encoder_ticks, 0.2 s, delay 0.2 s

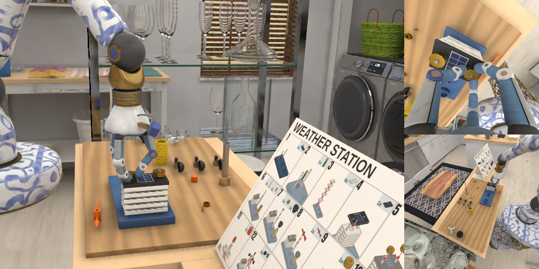R joints 10 19 -30 117 13 47 134, 376 -229 1000, 0 1 -100, -100 4 0, 20, tips 0 -19 146, 17 4 145, -12 12 146. Torso joints 580. Base. Camera 281 -1132 1336, 26 93 -27, 96 -26 3
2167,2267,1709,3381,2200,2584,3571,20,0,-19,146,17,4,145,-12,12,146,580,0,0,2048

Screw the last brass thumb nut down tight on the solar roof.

2131,2277,1662,3379,2229,2591,3772,4,0,-5,139,-5,6,136,-2,-10,135,580,0,0,2048
